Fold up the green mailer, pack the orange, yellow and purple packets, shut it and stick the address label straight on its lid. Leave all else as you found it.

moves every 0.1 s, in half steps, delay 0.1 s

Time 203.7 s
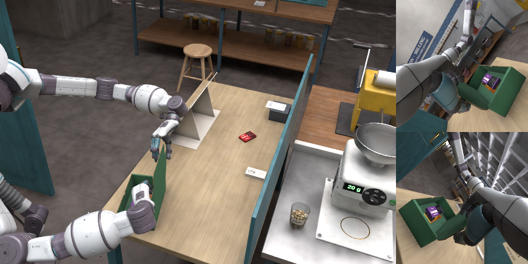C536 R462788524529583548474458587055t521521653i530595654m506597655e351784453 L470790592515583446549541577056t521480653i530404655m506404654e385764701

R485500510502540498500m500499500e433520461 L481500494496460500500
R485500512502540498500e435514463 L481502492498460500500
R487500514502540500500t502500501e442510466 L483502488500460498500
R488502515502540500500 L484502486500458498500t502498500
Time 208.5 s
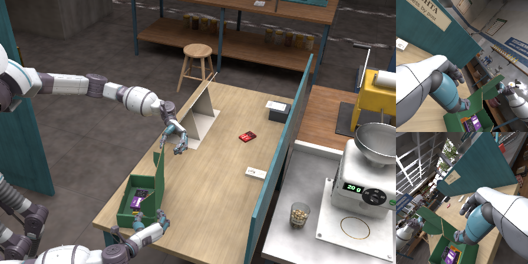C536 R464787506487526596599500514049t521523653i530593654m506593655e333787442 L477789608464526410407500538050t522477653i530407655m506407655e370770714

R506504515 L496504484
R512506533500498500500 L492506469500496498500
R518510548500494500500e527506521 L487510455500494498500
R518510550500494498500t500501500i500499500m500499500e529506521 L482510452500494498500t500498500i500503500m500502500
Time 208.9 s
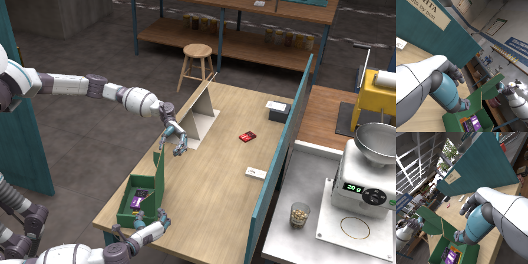C536 R465788509486526596599500514049t521523653i530593654m506593655e334788443 L477790605465526410407500537050t522477653i530407655m506407655e370771713

R506508554500496498500e516508516 L474508453t500497500m500501500
R492506551t500502500m500498500 L469506455500498500500t500490499i500507499m500503499
R480500551500498500500t500501500m500499500 L467500455500498500500t500498500i500503500m500503500
R475502549500500498500t501507499i500496499m500498499 L469502453t500497500i500504500m500502500
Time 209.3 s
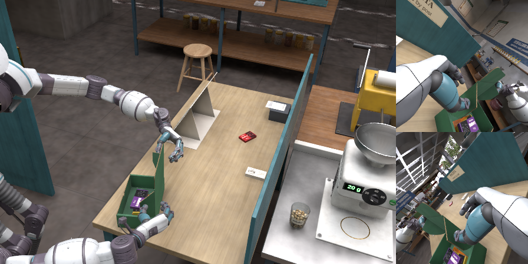C536 R466790521484526595599499517047t521525653i530592654m506592654e337790447 L471792594467526409406501534041t521471653i530412654m506409654e368773714

R475502545499500494500t501518497i500489498m500495499 L474502463499500494500t501488498i500508498m500505499
R474506539499500488500t503529493i500482496m500491497 L473506473499500488500t501485497i500510498m500506499
R469510526500500478500t503527492i500483496m500490497 L466510488498500478500t500504501i500497501m500501501e475524507
R461514514499500470500t499487503i500508503m500502502 L457514495497500470500t500510502i500493501m500498501
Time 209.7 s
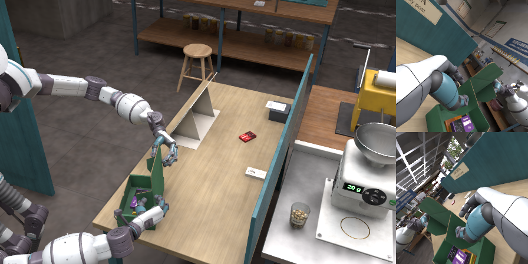C536 R461791529485528595598494518016t522544649i529578652m506584652e332794447 L466793587469528409406507534026t522463651i530419653m506415653e365776714

R457518509498500466500t499476506i500514504 L456518499498500466500t499512502i500492501
R455524507496500464500t499472505i500515503e451544514 L457522497496500464500t500506501i500499500m500501500
R458526505498500464500t500483502i501508501m500502500e452544518 L461524492496500464500
R462530502498498466500t500492501i500499500m500499500 L462530486496500464500t501493499i500504499
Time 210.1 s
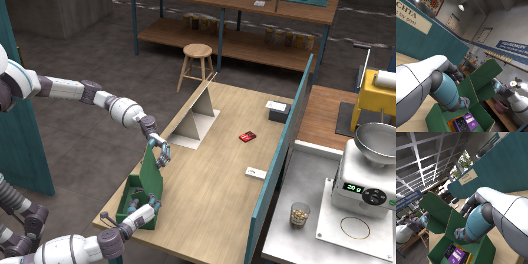C536 R454794531492532594595473518043t521526654i530590655m506588655e325801449 L458796587476532409410527533042t521474654i530410655m506412655e358783715

R466534500498498466500t500495500i500497499m500501499 L466530482496502464500t500489498
R468536498498498464500t500500499 L469532479496502464500t500492499i500502500
R473536497498500468500t500502500m500501500 L476528481497500470500t500501500i500500501m500501500
R480530498499500472500t501509499i500496500m500498500 L482522484500500480500t500506501i500499501m500499500
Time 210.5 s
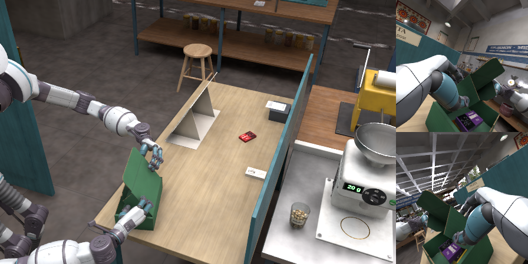C536 R447800531500535594585451519052t521517654i530590655m506590654e316810455 L452801585484535408419549533036t522469653i530413654m506413655e349797710

R488520497498498482500t501521497i500489498m500493499 L492510487502500502500t500507501i500498500e502496504
R494514499499498492500t502533493i500481496m500489497 L501502490504498520500i500498500m500498500e523460526
Rt503532492i499480495m500488497 L505498493506498532500t501502500
Rt502515496i499486497m500491498 L506498497506498536500
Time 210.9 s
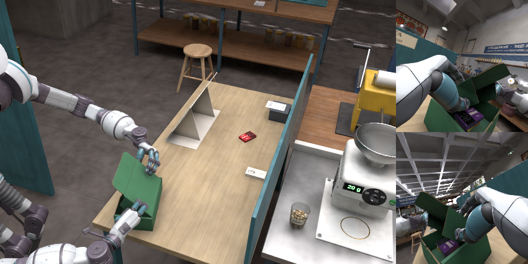C536 R444804530505536593577439519030t522535652i530585654m506586654e312816460 L449804582486537408420550533045t520477654i530411655m506412655e348799709

Rt500499501i499493499m500495500 L506500497506498538500
Rt499492503i500497500m500497501 L506502497504500538500t502497500
Rt499490503i500499500m500499500 L504502498504500538500
Rt500491502i500501500m500499500 L504502498506500536500t503496500
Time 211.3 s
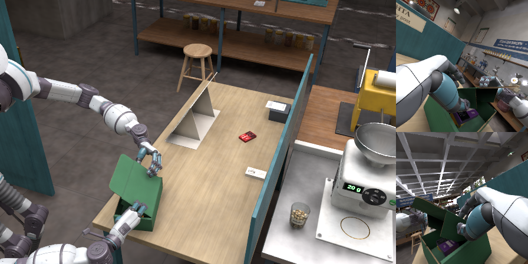C536 R444804530505536593577439519016t522544650i530579653m506582654e312816460 L450804581477535409410527534048t520479654i530411655m506411655e355786715

Rt501494502i500502501m500499500 L504502498506498532500e536436516
Rt501495501m500499500 L502502498505498528500
Rm500499500 L500504498504500518500t504496500m500502500
Rt500497501 Lm499503500
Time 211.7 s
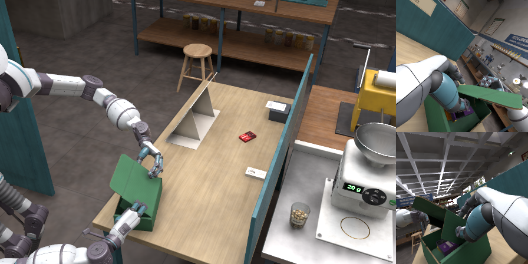C536 R444804530505536593577439519028t521534653i530582655m506583655e312816460 L451804581470531410406505533048t520478654i530411655m506409655e362775718

Ri500501500m500499500
Rt500498501 Lt504496499m498504499
Rt500498500 Lm498505499
hold
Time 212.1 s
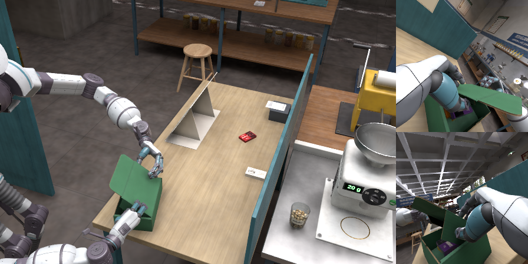C536 R444804530505536593577439519031t521532653i530582655m506584655e312816460 L451804581469531410406503533047t521477654i530411655m506409655e363774718

Lm499506500
Lm499506499
Lm499506499
Lt503497500m499506499
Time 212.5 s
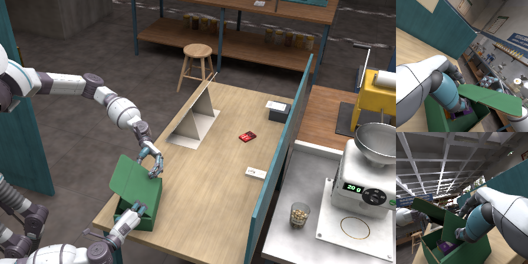C536 R444804530505536593577439519033t521530653i530583655m506584655e312816460 L451804581469531410406503533046t522476653i530411655m506410655e363774718

R499498490500502502500t501499500i500502500m500501500 Lm499507499
R496490462501504506500t501493500i500508500m500507500
R491474443499506510500t501487500i500516500m500512500e478468452 Lm499507498
R491452443491510513500t500485500i500518500m500517500
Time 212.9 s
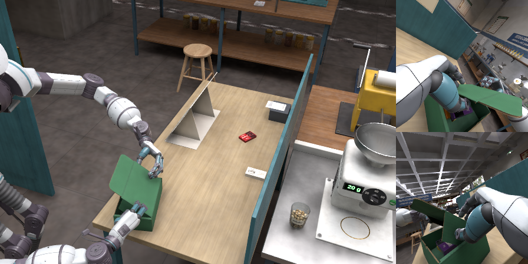C536 R443803525505536593579441518042t521526653i530588655m506588655e310813456 L451804581469531410406503533046t522476654i530411655m506410655e363774718

R494430460483514514500t500489500 Lm499507498
R496414486476516517500 Lt502497500m499507498
R501404508472516517500 Lm499507498
R502400516468518516500
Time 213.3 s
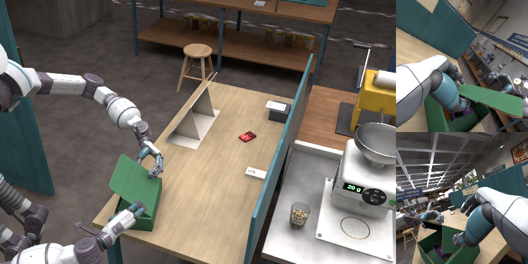C536 R442789519509548587587453517069t521513653i530603655m506603655e308794436 L451804581469531410406503533046t523476654i530411655m506411655e363774718

R501408524467518514500 Lt501497500
R499424542467518514500 Lm499507498
R500446568469516514500
R502464592469516512500 Lt501497500
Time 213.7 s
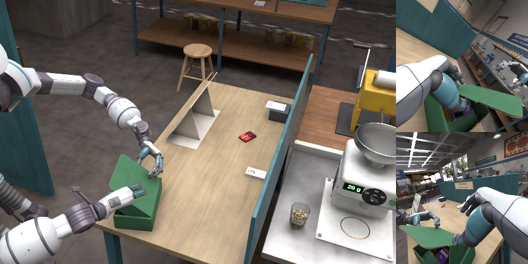C536 R442773525513568572593467515070t521513653i530603655m506603655e317770425 L451804581469531410406503533046t522477654i530411655m505411655e363774718

R504480610469516510500 Lm499508498
R505486618469516510500
R505492618473514507500
R505502618478512504500 Lt501496500m500507498
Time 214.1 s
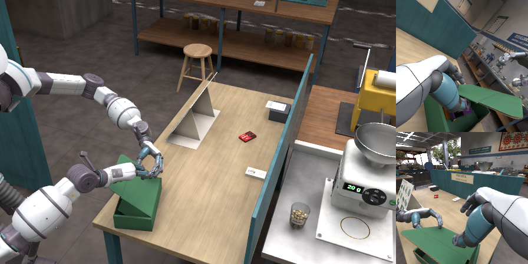C536 R442770544514581557596476512070t521513653i530603655m506603655e333772432 L451804581469531410406503534046t522477654i530411655m505411655e363774718

R504514610484508502500e594520580
R501520597488504501500
R492524573492500501500 Lt500496499
R479528543
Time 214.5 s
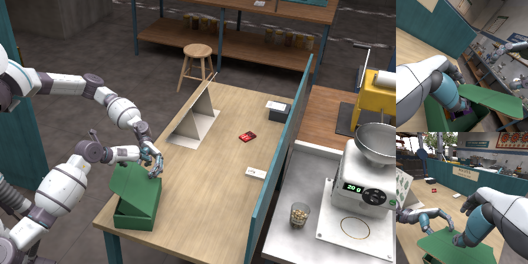C536 R443772566515588545597479508070t521513653i530603655m506603655e352776448 L451804581469531410406503534046t522477654i530411655m506411655e363774718

R468530518498500498500
R466530504500500496500
R468532502501500494500
R470536501501500492500
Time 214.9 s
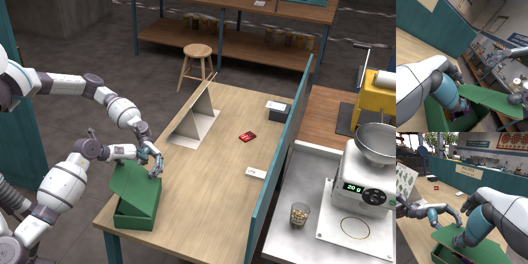C536 R438778572516589544597478509070t521513653i530603655m506603655e352781451 L451804581469531410406503533045t521477654i530411655m506411654e363774718

R472536503501500488500
R478540502500500486500
R482544502502498484500e452530489 Lt504494500
R490548499502498482500t498496500e451530490 Lt507493500m500505499
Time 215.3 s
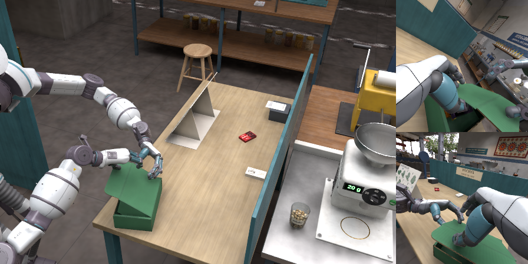C536 R433784572523587544595471508067t523515653i530603655m506603655e344787449 L450805581469531410406503533047t517478653i530411655m505412654e362774718

R498546498502500480500t497498500i500498500m500499500 Lt509493500
R510542499502500480500t496498500 Lt510493500
R520536498502500480500t497501500i500498500m500497500 Lt511493500
R528530497502500480500t498502500m500499499 Lt511494500
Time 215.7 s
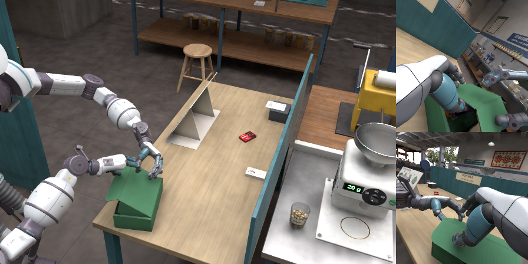C536 R432791572533583546591459508066t523515653i530602655m506602655e336793448 L450805580469531410406504533045t517477653i530411655m506412655e362775718

R532526494502500480500t499508500i500496500m500497499 Lt511495500m499505499
R532520494502500484500t499514499i500492499m500496499
R528516495501500488500
R518512498t497495500i500502500m500501500 Lt506498500m500505498
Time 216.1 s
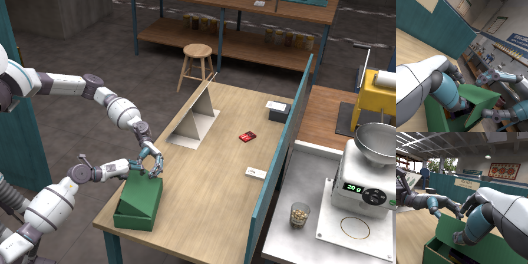C536 R438795571543578547585448508057t524521653i530597654m506599654e331798449 L451804581469531410406504533042t523473654i530411655m505411655e362774718

Rt497490501 Lt504500500m500506498
Rt496489501
Rt497495500 Lt502501500
Rt497498499 Lt502501500
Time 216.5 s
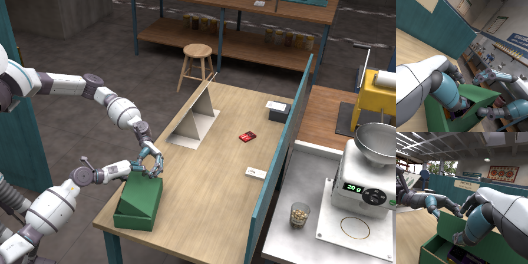C536 R440797571545576547584446508064t522515654i530599654m506599654e330799450 L451804581469531410406503533043t525473654i530411655m506411655e363774718

Rt497500499 Lt501501500
Rt497502499 Lt501501500m499506498
Rt497503500 Lt500501500
Rt497504500
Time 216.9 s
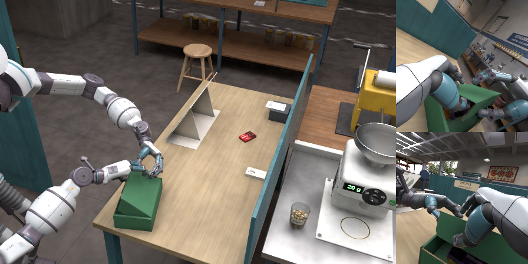C536 R440797571545576547584446508067t522512653i530599654m506599654e330799450 L451804581469531410406503533044t524475654i530411655m506411654e363774718

Rt497505500 Lt500501500m500506498
Rt497505500
Rt497506500
Rt497506500 Lt500499500
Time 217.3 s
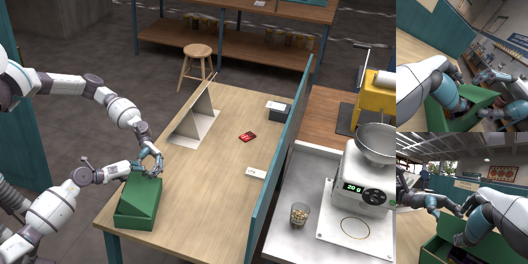C536 R440797571545576547584446508065t522514653i530599654m506599654e330799450 L451804581469531410406503534046t522477654i530411655m506411654e363774718

hold
Rt497505500
hold
Lt501498500m500507498
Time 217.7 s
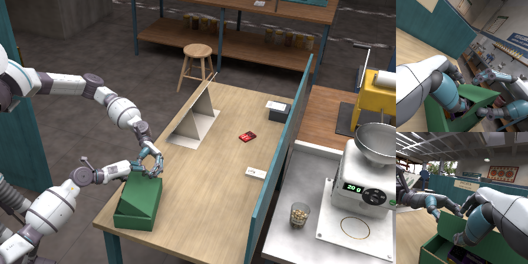C536 R440797571545576547584446508063t521516653i530599654m506599654e330799450 L451804581469531410406503534047t521477654i530411655m506411654e363774718

hold
Rt499503499i500499500
R500504498500502496500t500501499i500496500m500496500 L496508498502500498500
R494510499497504494500t501500500i500495500 L492512499501500492500t501497501
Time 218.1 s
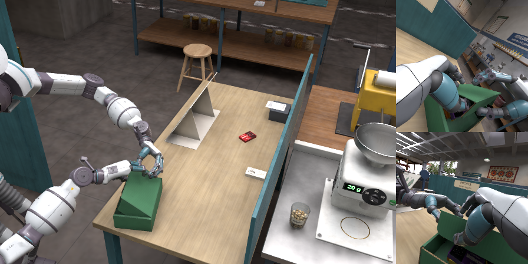C536 R440797571545576547584446508062t521517653i530599654m506599654e330799450 L451804581469531410406503534046t521477654i530411655m506411654e363774718

R486518500495506493500m500496500e479520508 L488516499500500486500m499507499
R484522500495506493500t500507500m500501500 L486518502498500484500t501497500m499507499
R484524502497506490500 L488518499498500484500
R484524502497504490500t499508499i500498500m499500500 L488518499498500486500
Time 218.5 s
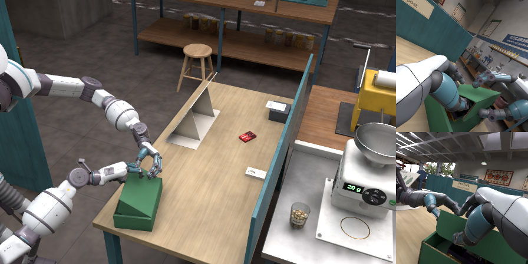C536 R437800571550575543581442506057t523518653i530594654m506596654e326803452 L449805581473533410407514533046t521477654i530411655m506411655e359778718

R486520502497504488500t499506500i500497500m500498500 L490518499501502488500
R488518501497504488500t499505500 L490518499501502488500
R490518501497504488500t499505500i500498500m500498500 L490518499499500490500
R490516501497502488500t499505499i500498499m500497500 L490518499499500490500m500507497
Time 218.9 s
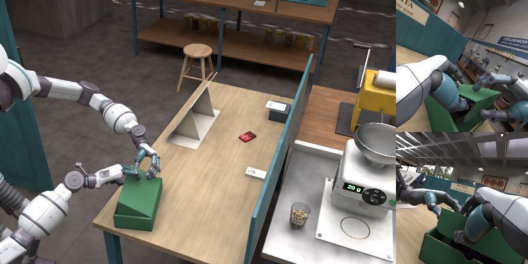C536 R434804571557572540577436505050t523523653i530591654m506595654e319809455 L448807581476536410409524533046t521477654i530411655m506411655e355785716

R492516501499502490500i500498499 L492518499499500492500t502497499
R494516501499500494500t499504499i500498500m500498500 L494518499501500492500
R496516500499500494500t499504500 L494516499501500494500
R496512500499500494500i500498500m500499500 L496514500501502494500m499508498
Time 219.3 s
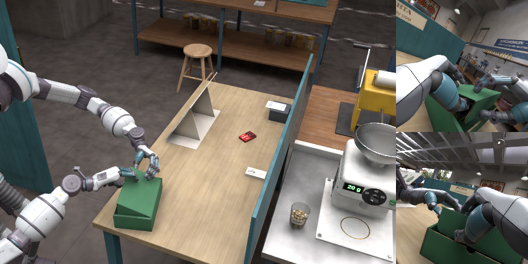C536 R433807571562568538572431505045t523525653i530590654m506592654e312814458 L447809581480537409411532532045t522476653i530411655m506411654e351791714

R496516500502500496500i500497500m500498500 Lt501498500
R498514500502500496500e484508504 L498510500500500500500
R496514500500500496500t499505500m500497500
R498516502500500496500t499503500i500496500
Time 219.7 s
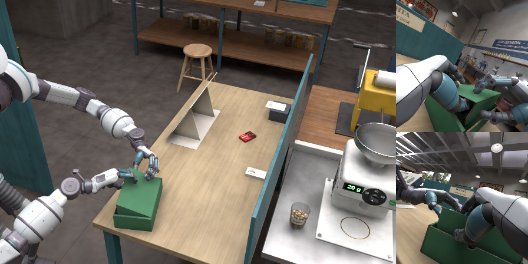C536 R432808571564566539570429504043t523528653i530590654m506593654e309815459 L447810581480536409412534533045t522477654i530411655m505412654e350793713

R500514502 Lt501497500
Ri500496499
Rt499498500i500497499m500497499 L498506500
Rt498496500
Ri500498500m500498500 Lm500506499
Rt498495501i500499500 L496506500501500494500
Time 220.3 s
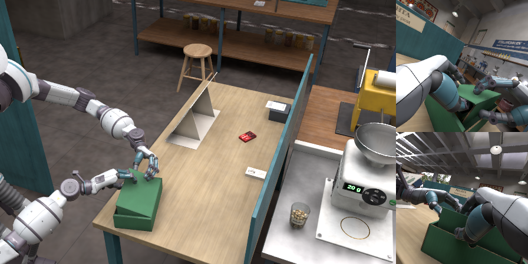C536 R432809571565565539569428504040t523531652i530590654m506593654e308816459 L447810581481536409412534532045t521477654i530411655m505412654e350793713

L494506503500500484500
Rt498494501 L491506509498502478500
L492506517497502476500
L494504533498500482500m501504499e468520502
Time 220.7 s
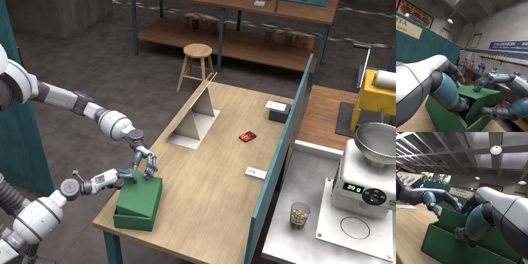C536 R431809571565565539569428504041t523531653i530591655m506593655e308816459 L445811582485537409417545532043t521476654i530411655m505414654e346798712

Ri500499500 L496502551m501503499
L497498563m500502499
L497498565t500501500m500500499
L496490569e466496520
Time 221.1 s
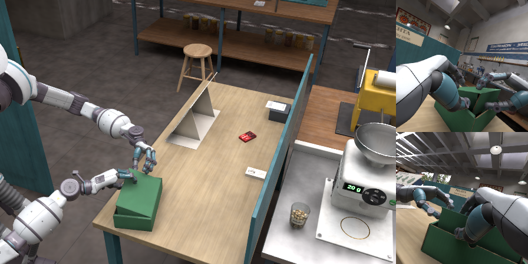C536 R431809571565565539569428504041t523531653i530591655m506593655e308816459 L444810594487538408419550532041t522474654i530411655m506416653e338799715

L495480577t499501500m500496501
R502506502 L494476571t499499500m500495501
R502500502498500502500 L496478557500502500500
R502496500497502508500 L498486534
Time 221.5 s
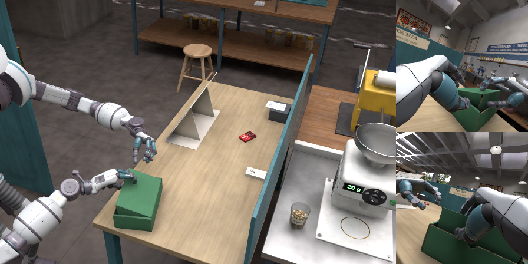C536 R432809571565565539569428504041t523530653i530591655m506593655e308816459 L443806607487538408419550532043t521475654i530411655m506412654e333797719

R502490498494504519500
R502488496491506527500 L500500502500500500500
R502488496490506533500
R500492498490506535500t499500500e576460491 Lt500499500
